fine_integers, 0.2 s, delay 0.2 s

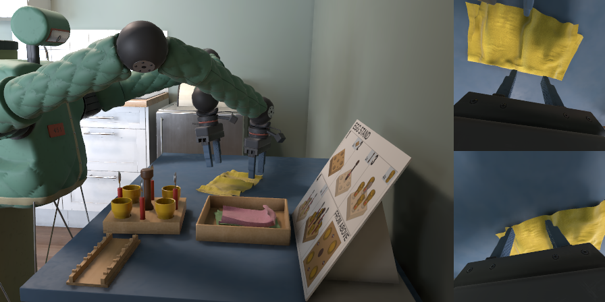R 794 102 38, -4 3 -100, -26 -96 -1, 64. L 658 65 74, 16 -4 -99, -23 -97 0, 50. Base. Camera 994 -1276 419, -21 95 -22, 98 22 2
79434,10249,3843,-30926,4165,615,6374,65795,6548,7382,30888,-3623,2504,5040,0,0,0

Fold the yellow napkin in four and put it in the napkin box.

80570,7110,4647,-30967,4148,389,5324,65798,6527,7365,30892,-3623,2498,5040,-2,3,4
